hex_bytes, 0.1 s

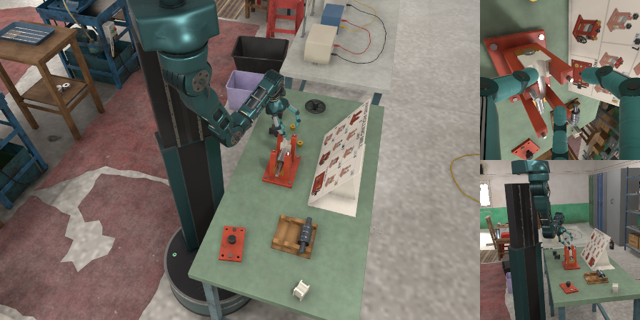R 175 1038 1088, 45 85 -28, 48 -50 -72, 60, tips 0 -38 152, 33 19 153, -33 19 152. Base. Camera 1233, -2 75 66, 100 2 0

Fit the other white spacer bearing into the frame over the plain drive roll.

8258E77F880674E8C9979800800800800800800800800800800800800
